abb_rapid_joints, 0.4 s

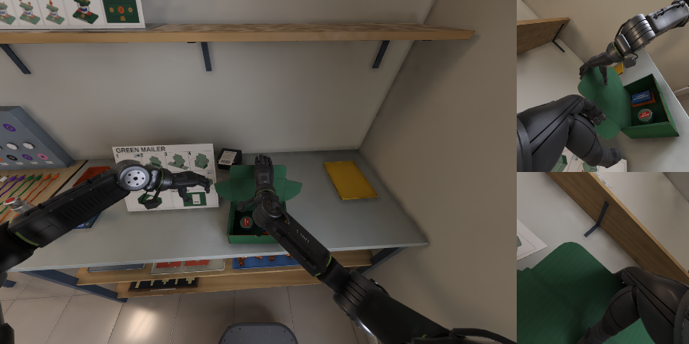R joints 22 9 -46 100 -50 -50 65, 594 -3 250, 79 4 -61, 61 3 79, 81, tips 13 -11 103, 18 89 104, 4 89 105, -10 90 102, -24 88 86. L joints 46 65 -53 112 89 -48 -23, 489 200 242, 10 -14 -99, -53 83 -17, 48, tips 13 -9 104, 18 -70 105, 3 -70 105, -11 -71 102, -23 -72 92. Torso joints 892. Base. Head 0 45. Camera 134 1 704, 71 0 -71, 0 -100 0
T_ROB_R: MoveAbsJ [21.8,8.9,-45.8,100.3,-50.1,-49.8,64.9], vmax, fine, tool0;
T_ROB_R: g_MoveTo 80.6;
T_ROB_R: Set_thumb [13.0,-10.6,103.2];
T_ROB_R: Set_index [17.6,88.9,104.3];
T_ROB_R: Set_middle [3.6,89.2,105.3];
T_ROB_R: Set_ring [-10.3,89.6,102.0];
T_ROB_R: Set_little [-24.0,87.7,85.7];
T_ROB_L: MoveAbsJ [45.7,65.1,-53.2,111.6,88.8,-47.7,-23.4], vmax, fine, tool0;
T_ROB_L: g_MoveTo 48.4;
T_ROB_L: Set_thumb [13.0,-8.8,104.3];
T_ROB_L: Set_index [17.5,-69.8,105.4];
T_ROB_L: Set_middle [3.5,-69.7,105.1];
T_ROB_L: Set_ring [-10.6,-70.7,102.2];
T_ROB_L: Set_little [-23.0,-72.0,91.6];
Set_torso [891.5];
Set_base [0.0,0.0,0.0];
Set_head [-0.3,44.9];

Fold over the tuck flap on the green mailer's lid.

T_ROB_R: MoveAbsJ [18.8,9.4,-46.3,99.7,-61.6,-46.7,73.4], vmax, fine, tool0;
T_ROB_R: g_MoveTo 80.2;
T_ROB_R: Set_thumb [13.1,-10.7,103.4];
T_ROB_R: Set_index [18.1,89.2,104.6];
T_ROB_R: Set_middle [4.0,89.2,105.3];
T_ROB_R: Set_ring [-10.3,89.8,101.9];
T_ROB_R: Set_little [-24.0,87.9,85.6];
T_ROB_L: Set_thumb [13.1,-8.0,104.2];
T_ROB_L: Set_index [17.5,-69.4,105.4];
T_ROB_L: Set_middle [3.5,-69.5,105.0];
T_ROB_L: Set_ring [-10.7,-70.5,102.2];
T_ROB_L: Set_little [-23.0,-72.0,91.3];
Set_base [0.1,-0.2,0.0];
